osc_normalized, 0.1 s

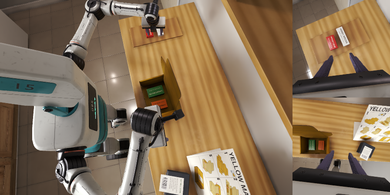R 434 -151 1177, 21 0 -98, 0 -100 0, 60. L 496 490 976, 8 30 -95, 98 -20 2, 69. Base. Camera 404 -234 1852, -3 33 -94, 99 -14 -8

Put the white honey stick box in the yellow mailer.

[0.000, 0.000, 0.000, 0.000, 0.000, 0.000, 0.06, 0.063, 0.135, -0.005, -0.014, 0.012, 0.081, -0.08, 0.000, 0.000, 0.000]
